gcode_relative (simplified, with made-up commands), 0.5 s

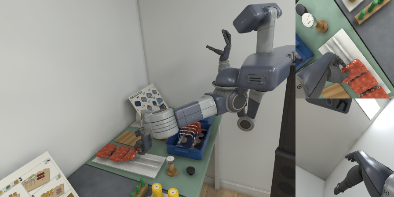R 335 -153 630, 66 14 74, -69 -27 67, 96, tips 15 -12 123, 21 106 124, 4 106 125, -13 107 122, -28 104 102. L 521 409 97, 75 30 -59, 55 22 81, 4, tips 15 -39 124, 15 -74 125, 6 -44 68, -10 -40 60, -21 -40 54. Base. Camera -214 872 694, 73 -60 -33, -66 -74 -13

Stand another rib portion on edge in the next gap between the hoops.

T2 G91 G1 X-9.8 Y-28.1 Z66.2 A-2.2 B4.6 C7.4 S0.0
T2 M100 (middle) 0.0 -0.1 -2.9
T2 M100 (ring) 0.0 -1.0 -0.9
T2 M100 (little) -0.9 -0.6 -2.7
